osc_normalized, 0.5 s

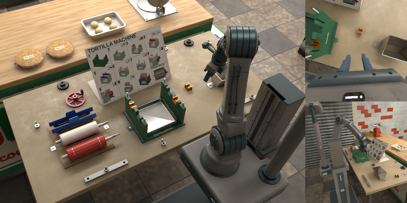R -130 -361 1009, 8 -19 -98, -93 -37 -1, 35. Base. Camera 676 433 2103, -34 -55 -76, -87 49 4

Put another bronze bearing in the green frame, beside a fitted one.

[-0.005, 0.000, -0.001, 0.000, 0.000, 0.000, 0.37, -0.299, -0.009, 0.087]
